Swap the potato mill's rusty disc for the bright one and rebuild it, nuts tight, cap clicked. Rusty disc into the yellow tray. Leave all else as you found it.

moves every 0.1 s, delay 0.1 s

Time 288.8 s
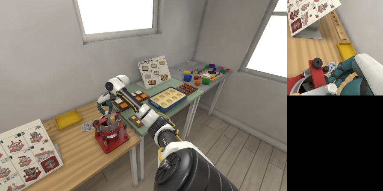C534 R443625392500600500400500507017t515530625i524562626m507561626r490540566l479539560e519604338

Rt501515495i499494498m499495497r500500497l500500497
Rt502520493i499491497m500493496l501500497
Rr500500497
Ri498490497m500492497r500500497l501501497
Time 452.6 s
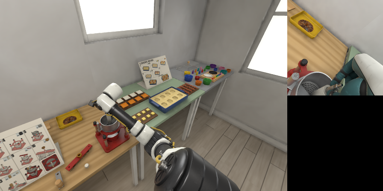C534 R444627393500600504436497577000t515536624i516558625m506545562r490543556l478542551e515616327

R499501497
R499502497
R499503498
R500503498
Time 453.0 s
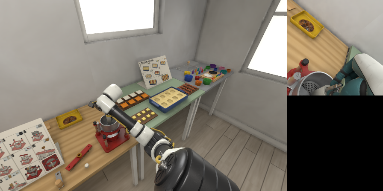C534 R444628393500600504436497577000t515536624i516558625m506545562r490543556l478542551e514617327

R500504498
R500503499
R500503499
R500503499
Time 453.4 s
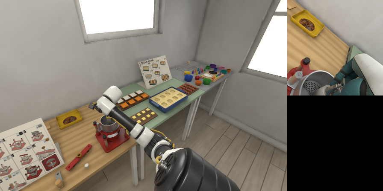C534 R443631393500600504436497577000t515536624i516558625m506545562r490543556l478542551e515618326

R500504498
R500504498
R501504498
R501504499
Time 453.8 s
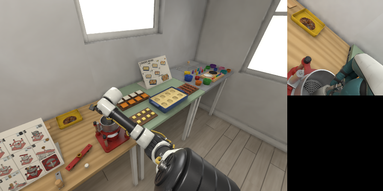C534 R444633393500600504436497577000t515536624i516558625m506545562r490543556l478542551e515618325

R500504499
hold
R500501498
R500498499
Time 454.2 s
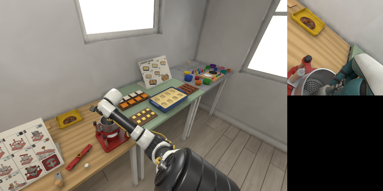C534 R444634393500600504436497577000t515536624i516558625m506545562r490543556l478542551e515619325

R500498499
hold
hold
hold
hold
